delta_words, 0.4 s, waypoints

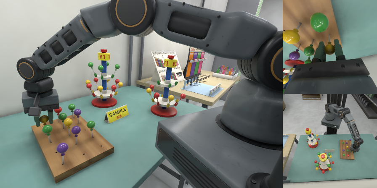R -323 285 457, -8 99 8, -82 -2 -57, 27. Base. Camera 365, 2 34 94, 100 -7 0

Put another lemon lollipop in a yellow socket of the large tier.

R right 29 up 89 away 29 tipnear 5 ccw 7 tipleft 1 close 5 B500500500
